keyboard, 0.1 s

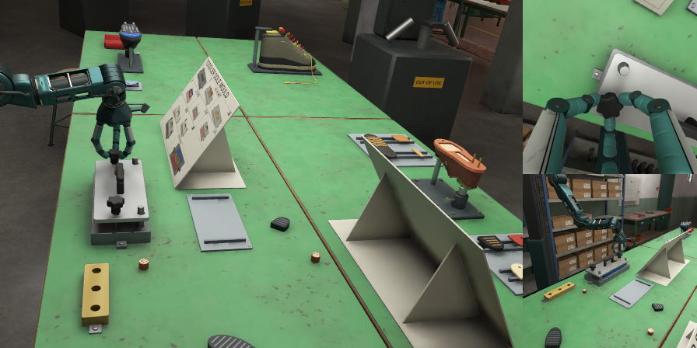R -340 640 1348, 0 100 0, 13 0 -99, 32, tips 0 -24 152, 21 12 152, -21 12 152. Base. Camera 746, 5 44 90, 99 -11 0

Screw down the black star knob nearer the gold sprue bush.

> e12 x15 thumb 0 -2 2 index 2 2 2 middle -2 2 2
